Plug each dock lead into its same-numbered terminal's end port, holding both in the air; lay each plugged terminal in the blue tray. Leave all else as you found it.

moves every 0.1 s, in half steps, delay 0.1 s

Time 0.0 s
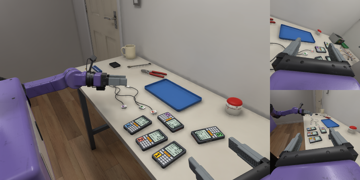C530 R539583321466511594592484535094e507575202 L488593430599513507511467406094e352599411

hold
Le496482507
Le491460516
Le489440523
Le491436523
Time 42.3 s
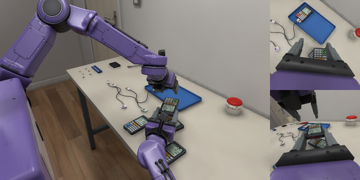C530 R528610394537500593593500463059e528609261 L528599419531576558588501452076e438519405

L405534523488540509500
L425562517490530508500e426520552
L452584511494520506500
L474592505
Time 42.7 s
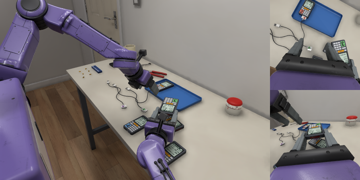C530 R527609394537500593593500463059e528609261 L511604424540581543573500432076e417520418

L489584503499504502500
L496564500
L498538499
hold
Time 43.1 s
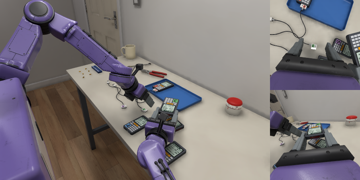C530 R528610394537500593593500463059e528609261 L508619425541582540570500428076e419525422

L500504500
hold
hold
hold
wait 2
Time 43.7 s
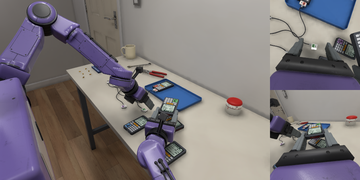C530 R528610394537500593593500463059e528609261 L508621425541582540570500428076e420526422

L501506498500500500461
L503512499
L503522502
L503528502500502500500
L503528502
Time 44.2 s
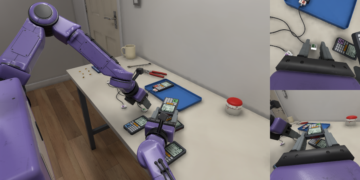C530 R528610394537500593593500463059e528609261 L508623425541582540570500428037e422527422

L502522501
L502510501
hold
hold
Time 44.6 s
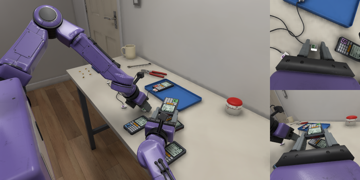C530 R528610394537500593593500463059e528609261 L508628426541582540569500428037e424529423

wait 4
L500500500500500500463
hold
hold
hold
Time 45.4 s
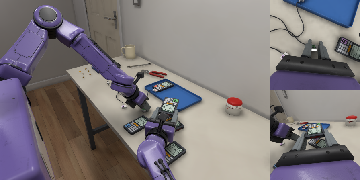C530 R528610394537500593593500463059e528609261 L509627426541582540569500428024e424529423

R501498498 L500496500
L497490501
R502498497 L498476503500498500500
R503498495 L500460507500496500500
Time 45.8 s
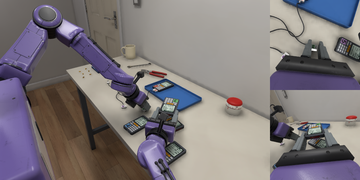C530 R528609394537500593593500463059e528609261 L508626426541582540569500428024e423529423

R502498497500494500500 L513446517500484500500
R496500502500488500500 L534436529502466501500
R491500516500480500500 L557434541502446501500
R485502530500476500500 L579434544502428501500
